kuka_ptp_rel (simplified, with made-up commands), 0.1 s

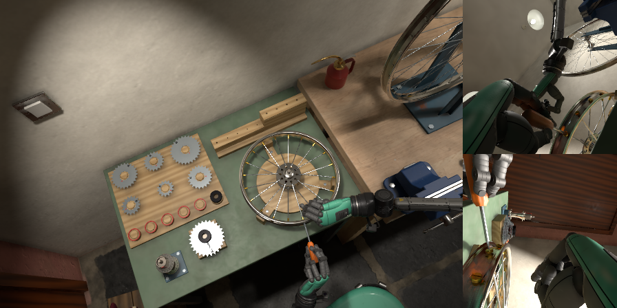R joints 57 48 -79 98 2 9 2, 554 -24 147, 83 37 -42, -25 92 31, 0, tips 21 44 80, 17 48 125, 6 44 75, -10 40 66, -23 39 60. L joints 21 25 -67 64 30 77 -45, 442 22 56, 91 -36 22, 38 47 -80, 11, tips 16 -32 124, 23 -59 126, 6 -57 125, -10 -43 56, -22 -42 50. Torso joints 331. Base. Camera 387 207 1181, 39 -13 -91, -54 -83 -11

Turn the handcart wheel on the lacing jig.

L: PTP_REL {A1 0.12, A2 -0.15, A3 0.01, A4 -0.52, A5 -0.04, A6 0.26, A7 0.24}
L: GRIP(0.0)
L: SET_thumb({thumb_x -1.2, thumb_y -0.7, thumb_z -0.6})
